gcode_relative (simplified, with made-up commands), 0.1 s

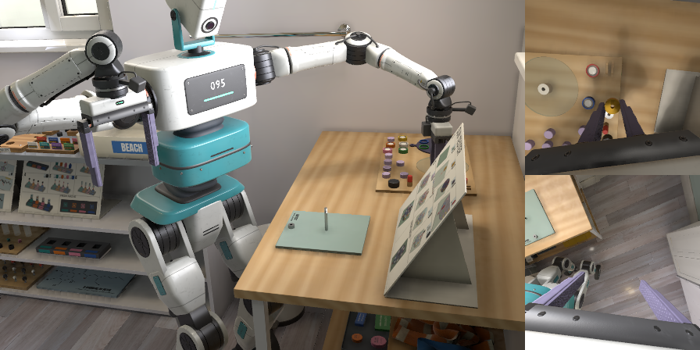R 262 -358 304, 0 0 -100, 0 -100 0, 128. L 505 500 62, 0 0 -100, 69 -73 0, 34. Base. Camera 1287 -889 748, -68 61 -40, 69 72 -7

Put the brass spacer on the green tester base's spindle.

T2 G91 G1 X-3.9 Y-17.8 Z11.4 A0.0 B0.0 C0.0 S25.7
